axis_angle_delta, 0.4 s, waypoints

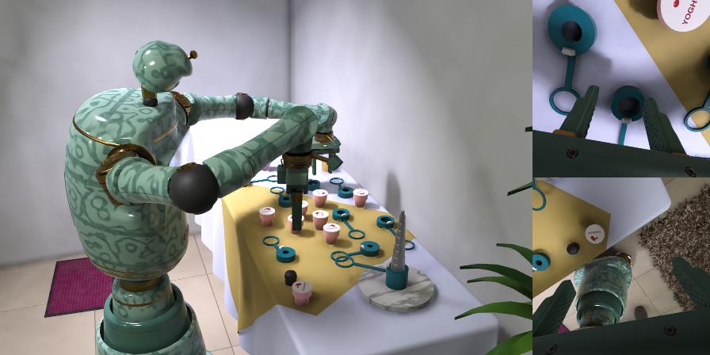R 480 -240 310, 0 -1 -100, 0 -100 1, 110. L 554 484 85, -1 0 -100, -96 -29 1, 50. Base. Camera 503 -1364 928, -7 90 -43, 100 7 -2

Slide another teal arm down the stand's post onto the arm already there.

right position: 0.0 -0.1 0.0; rotation: 0.69 -0.72 -0.06 0.1
left position: 0.0 -0.1 0.0
base: -1.5 5.7 4.4
